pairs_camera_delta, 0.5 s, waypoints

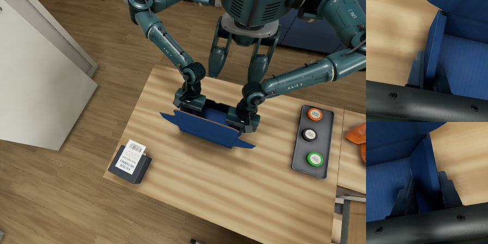R 18 -19 726, -9 69 72, -92 -33 20, 35. L 210 56 698, -7 69 72, -92 -32 22, 10. Base. Camera 1583, -11 -31 -94

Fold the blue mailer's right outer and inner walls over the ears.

R: position x=-10 y=-1 z=+11 rotation rx=+0.0 ry=+0.5 rz=-0.2 grip=-19 | L: position x=-4 y=+0 z=+5 rotation rx=-0.3 ry=-0.3 rz=+0.8 grip=-1 | base forward=+0 left=+0 turn_left=+0.0
